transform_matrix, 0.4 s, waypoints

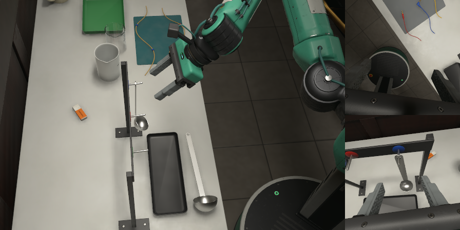R 305 -585 321, 52 -46 -72, -65 -76 1, 67. L 569 -98 357, 0 0 -100, 0 -100 0, 110. Camera 793 -195 1120, -46 -32 -83, -63 78 5
right matrix: 0.555 -0.651 0.518 0.305 -0.466 -0.759 -0.455 -0.585 0.689 0.012 -0.724 0.321; gripper: 0.067
left matrix: 1.000 0.000 -0.002 0.569 0.000 -1.000 0.002 -0.098 -0.002 -0.002 -1.000 0.357; gripper: 0.110

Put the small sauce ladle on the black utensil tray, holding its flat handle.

right matrix: 0.493 -0.690 0.530 0.303 -0.477 -0.724 -0.499 -0.597 0.728 -0.007 -0.686 0.318
left matrix: 1.000 0.000 -0.001 0.570 0.000 -1.000 0.001 -0.098 -0.001 -0.001 -1.000 0.357
